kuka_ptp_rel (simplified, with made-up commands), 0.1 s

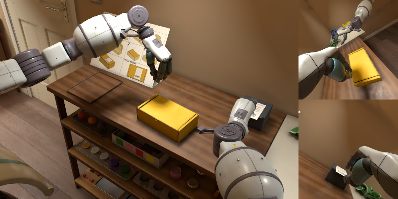R joints 86 56 -76 96 -20 -39 98, 928 -325 955, 73 0 -68, 68 0 73, 23, tips 21 36 153, 30 80 154, 6 80 154. L joints 97 20 -51 61 87 -86 -52, 881 41 1012, -1 0 -100, -7 100 1, 0, tips 21 -49 154, 30 -66 155, 6 -64 155. Torso joints 446. Base. Camera 56 -507 1624, 66 47 -59, 59 -81 1

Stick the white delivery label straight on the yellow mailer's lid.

R: PTP_REL {A1 -2.12, A2 -1.44, A3 1.67, A4 -2.19, A5 -6.06, A6 0.31, A7 3.92}
L: PTP_REL {A1 0.01, A2 -0.03, A3 -0.01, A4 -0.09, A5 0.00, A6 0.00, A7 -0.05}
L: GRIP(0.5)
L: SET_thumb({thumb_x 0.6, thumb_y -4.2, thumb_z -0.8})
L: SET_index({index_x -0.5, index_y 2.1, index_z -0.5})
L: SET_middle({middle_x 0.0, middle_y 1.1, middle_z -0.1})
